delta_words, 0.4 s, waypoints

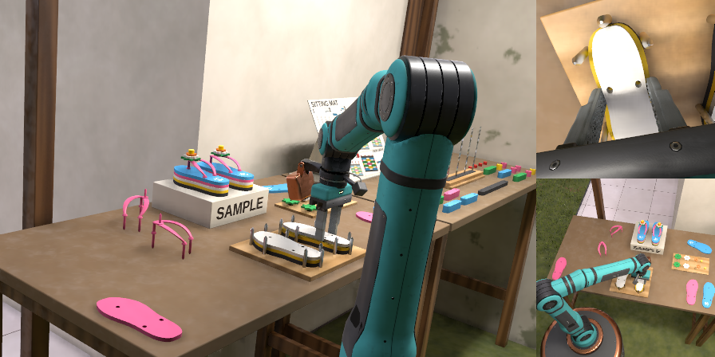R 190 482 1442, 0 100 0, -62 0 -78, 45. Camera 526, 3 25 97, 99 -11 0

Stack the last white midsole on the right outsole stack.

R down 1 tipaway 0 open 23
